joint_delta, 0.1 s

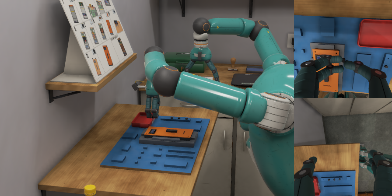R joints -18 116 65 115 -62 97 45, 378 -335 1030, 1 -1 -100, -100 0 -1, 126, tips 0 -75 146, 12 74 147, -12 74 147. L joints 128 39 -80 85 -75 94 -16, 502 1 972, 0 5 -100, 0 -100 -5, 1, tips 0 11 129, 12 -10 131, -12 -5 129. Torso joints 394. Base. Camera 89 1681 1602, 24 -92 -30, -97 -25 -2

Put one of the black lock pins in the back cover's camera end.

R502500501499500502500500t500500500i500500500m500500500 L491532491528498492491499t500497498i500504498m500500500 T499 B500500500
